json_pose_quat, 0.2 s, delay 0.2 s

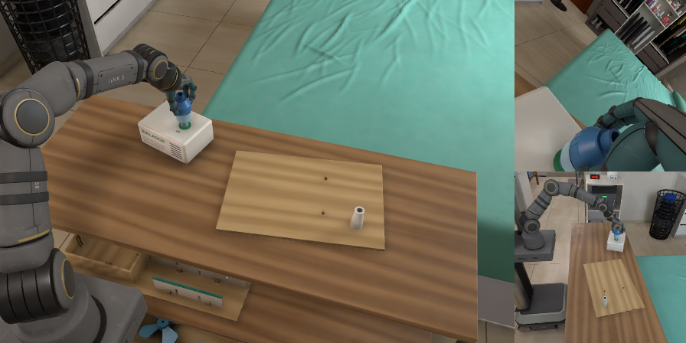R 623 -7 143, -1 1 -100, 98 -19 -2, 40, tips 13 13 104, 21 66 105, 5 66 105. Base. Camera -204 -451 882, 65 20 -73, 28 -96 -1
{"arm": {"position": [0.623, -0.007, 0.143], "rotation": [0.010, -0.771, -0.636, 0.001], "gripper": 0.040, "thumb": [0.013, 0.013, 0.104], "index": [0.021, 0.066, 0.105], "middle": [0.005, 0.066, 0.105]}, "base": [0.000, 0.000, 0.000]}

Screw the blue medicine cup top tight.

{"arm": {"position": [0.624, -0.005, 0.143], "rotation": [0.001, -0.974, -0.225, 0.002], "gripper": 0.025, "thumb": [0.013, 0.019, 0.103], "index": [0.020, 0.062, 0.105], "middle": [0.005, 0.062, 0.105]}}
